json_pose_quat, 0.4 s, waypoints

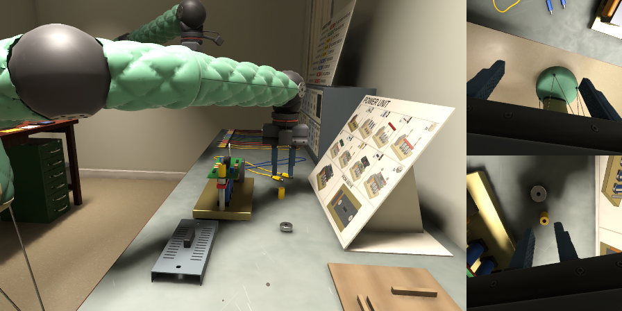R 941 64 876, 0 0 -100, 100 -5 0, 30. L 671 310 1092, 0 1 -100, 0 -100 -1, 110. Camera 841 -711 1107, -4 97 -24, 100 4 1
{"right": {"position": [0.941, 0.064, 0.876], "rotation": [0.002, -0.725, -0.689, -0.001], "gripper": 0.030}, "left": {"position": [0.671, 0.310, 1.092], "rotation": [0.004, -1.000, 0.000, 0.001], "gripper": 0.110}}

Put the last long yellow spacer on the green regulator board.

{"right": {"position": [0.940, 0.063, 0.822]}, "left": {"position": [0.671, 0.309, 1.091], "rotation": [0.005, -1.000, 0.000, 0.001]}}
